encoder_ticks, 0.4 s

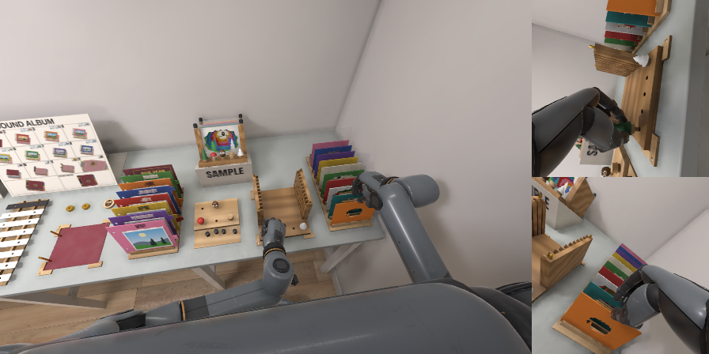R joints -23 25 2 124 22 -63 6, 427 -364 168, 0 0 -100, 100 1 0, 13, tips 17 32 124, 25 62 125, 6 62 125, -13 40 67. L joints 11 13 -81 79 -53 -70 62, 396 -49 56, 50 40 -77, -80 56 -23, 4, tips 15 -33 123, 25 -61 125, 6 -45 64, -13 -42 57. Torso joints 833. Base. Head -8 55. Camera 121 -10 777, 57 -8 -82, -14 -99 0
1785,2330,2074,3461,2299,1331,2115,13,17,32,124,25,62,125,6,62,125,-13,40,67,2172,2202,1121,2952,1440,1250,2756,4,15,-33,123,25,-61,125,6,-45,64,-13,-42,57,833,0,0,2048,1958,2674

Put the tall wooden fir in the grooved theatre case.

1785,2330,2074,3461,2299,1331,2116,13,17,32,124,24,62,125,6,62,125,-13,40,67,2174,2192,1117,2916,1433,1263,2781,0,18,-45,120,24,-49,121,6,-45,64,-13,-41,58,833,0,0,2048,1958,2673
